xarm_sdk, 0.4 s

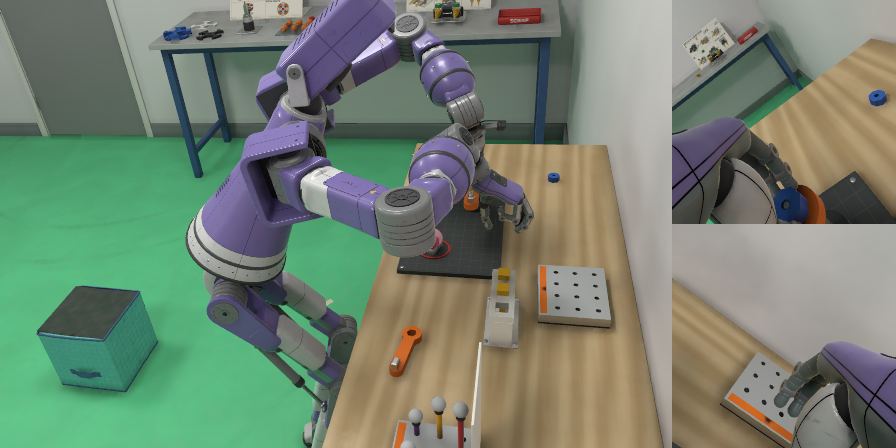R 489 -180 171, 0 0 -100, 97 -23 0, 45, tips 15 17 125, 24 77 125, 6 77 126, -10 40 66. L 490 139 149, 0 2 -100, -27 -96 -2, 26, tips 15 -26 125, 24 -67 126, 6 -67 126, -10 -40 66. Base. Camera 216 -1323 970, -6 83 -55, 99 -1 -12
right.set_servo_cartesian([489.4, -179.8, 171.3, -179.9, 0.2, 76.6])
right.set_gripper_position(401)
right.move_thumb(15.3, 16.7, 124.6)
right.move_index(24.1, 77.1, 125.5)
right.move_middle(6.1, 77.1, 125.5)
right.move_ring(-10.3, 40.5, 65.7)
left.set_servo_cartesian([489.6, 138.9, 149.2, -178.7, 0.3, -15.6])
left.set_gripper_position(234)
left.move_thumb(15.2, -25.7, 124.8)
left.move_index(24.2, -67.2, 126.3)
left.move_middle(6.0, -67.0, 125.9)
left.move_ring(-9.8, -40.0, 65.8)
base.move(0.0, 0.0, 0.0)

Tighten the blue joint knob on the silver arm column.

right.set_gripper_position(400)
right.move_thumb(15.3, 16.6, 124.6)
right.move_index(24.1, 77.2, 125.5)
right.move_middle(5.9, 76.4, 125.5)
right.move_ring(-10.3, 40.5, 65.8)
left.set_servo_cartesian([488.8, 140.0, 148.8, -179.2, 1.0, -47.3])
left.set_gripper_position(59)
left.move_thumb(19.4, -66.1, 106.3)
left.move_index(21.0, -42.6, 117.0)
left.move_middle(4.9, -48.0, 116.2)
left.move_ring(-9.8, -40.0, 62.8)
base.move(-0.1, -0.2, 0.0)
